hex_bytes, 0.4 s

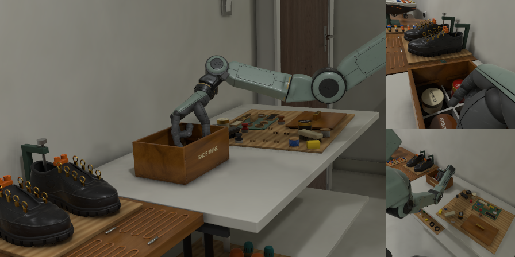R -23 400 1437, 12 89 -45, -96 -1 -27, 36, tips 19 18 149, 19 94 150, 8 53 89, -13 49 79. Base. Camera 481, -1 24 97, 100 5 0

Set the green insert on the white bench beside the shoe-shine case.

870800724800800800B0E800800800800800800800800800800800800800800800
